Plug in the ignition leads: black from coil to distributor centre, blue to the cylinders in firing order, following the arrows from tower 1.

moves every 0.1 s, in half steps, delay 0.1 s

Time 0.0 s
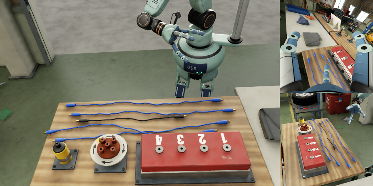C544 R547654483580521444441517421142t500418647i571541647m429541647e553583554

hold
B500499500
B502496502
B504493504
B506489505
B507485506
B509482508
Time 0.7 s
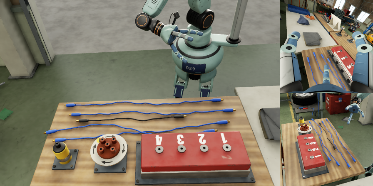C544 R545654482581521445442517421142t500418647i571541647m429541647e550583553

B510479510
B512475512
B514472513
B515471514
B516469515
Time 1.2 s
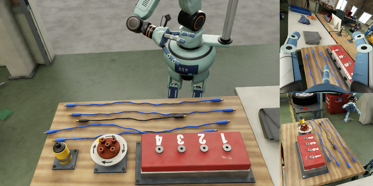C544 R535654479583521448445517418142t500418647i571541647m429541647e537583550

B517467516
B517465516
B518463517
B519463517
B519462518
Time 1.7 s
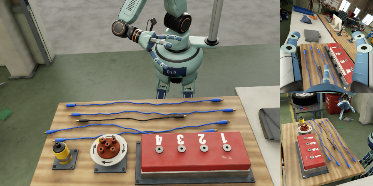C544 R521654473586521454450517415142t500418647i571541647m429541647e518583544

B519462518
B519462518
B519462518
B519463517
B518465516
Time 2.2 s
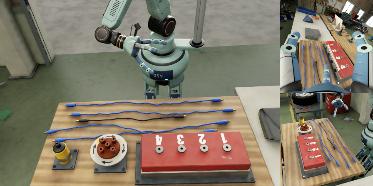C544 R505654466589521460456517412142t500418647i571541647m429541647e497583536

B517467516
B516468515
B515470514
B513473513
B512476511
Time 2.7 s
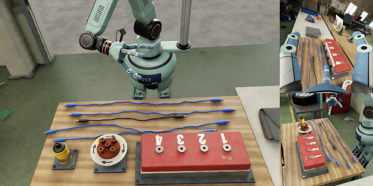C544 R491654458591521465461517409142t500418647i571541647m429541647e480583528

B511478510
B509481509
B507485507
B506489505
B504492504
